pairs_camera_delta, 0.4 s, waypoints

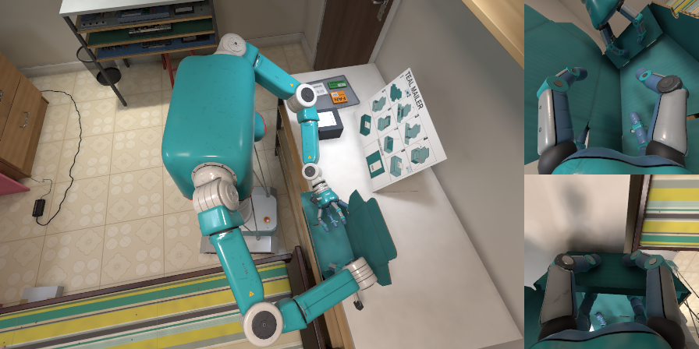R 276 347 918, 6 37 93, -82 -51 26, 46, tips 0 -29 121, 29 0 121, 0 30 121, -28 0 120. L 282 178 975, 41 87 -25, -91 39 -13, 88, tips 0 50 123, 51 0 123, 0 -51 124, -50 0 124. Base. Camera 1014, -1 -46 -89

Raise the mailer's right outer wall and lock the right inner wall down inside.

R: position x=+1 y=-1 z=+2 rotation rx=+0.3 ry=-0.1 rz=-0.1 grip=-46 thumb thumb_x=+0 thumb_y=+33 thumb_z=-16 index index_x=-43 index_y=+0 index_z=-26 middle middle_x=+0 middle_y=-36 middle_z=-16 ring ring_x=+37 ring_y=+0 ring_z=-18 | L: position x=-3 y=+4 z=+12 rotation rx=-0.3 ry=-0.4 rz=+0.4 grip=-4 index index_x=+0 index_y=+0 index_z=+0 middle middle_x=+0 middle_y=+5 middle_z=+0 ring ring_x=-33 ring_y=+0 ring_z=-11 | base forward=+0 left=+0 turn_left=+0.0
